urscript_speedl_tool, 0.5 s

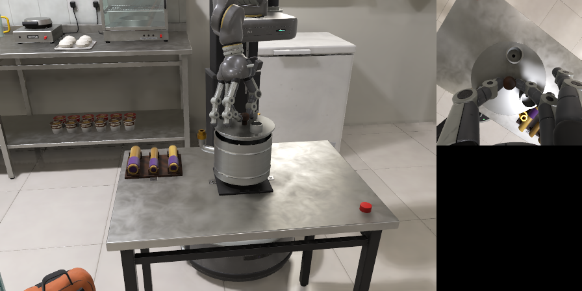R 79 430 1121, 18 96 -22, -77 0 -64, 21, tips 0 -23 175, 30 95 176, 0 21 177, -30 95 176. Camera 663, 0 43 90, 100 0 0

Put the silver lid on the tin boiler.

speedl(in_tool([-0.004, 0.003, 0.006, 0.00, 0.00, -0.02]), a=5)
rq_move(246)
set_thumb([0.000, 0.000, 0.000])
set_index([0.000, 0.000, 0.000])
set_middle([0.000, 0.000, 0.000])
set_ring([0.000, 0.000, 0.000])
